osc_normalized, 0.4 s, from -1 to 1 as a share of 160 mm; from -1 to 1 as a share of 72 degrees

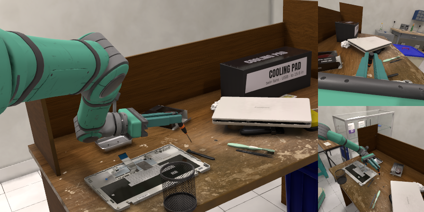R 903 -53 850, 62 -77 -15, -78 -63 0, 15. Camera -182 -339 1323, 89 28 -36, 26 -96 -9

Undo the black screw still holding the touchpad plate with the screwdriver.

[-0.046, 0.056, -0.034, 0.175, 0.144, 0.001, 0.77]
